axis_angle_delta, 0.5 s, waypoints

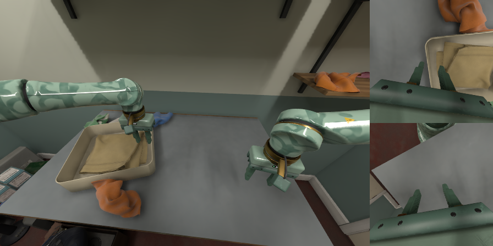R 339 -234 171, 0 0 -100, 28 96 0, 55. L 495 167 179, -1 -1 -100, 10 99 -1, 37. Base. Head 0 40. Camera 154 -2 556, 77 0 -64, 0 -100 0

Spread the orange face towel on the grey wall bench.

right position: 0.1 0.1 0.0; rotation: -0.95 0.29 0.08 0.1
left position: 0.0 0.1 0.0; rotation: -1.00 0.01 0.07 0.1
base: -4.0 -3.6 -5.5
